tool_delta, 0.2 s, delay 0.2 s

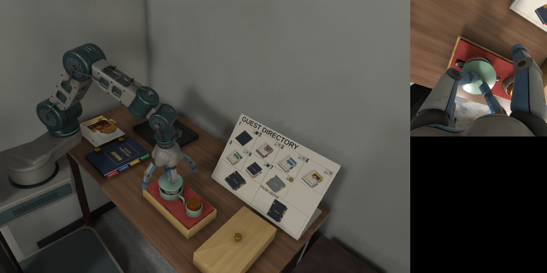R -74 747 766, 9 100 4, 42 0 -91, 11, tips 0 -15 155, 97 0 156, 0 15 156, -97 0 156. Base. Camera 1651, 4 59 81, 100 -7 0

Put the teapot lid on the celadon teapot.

R501500512491499499489t500517490i501500500m500470479r499500500 B500500500
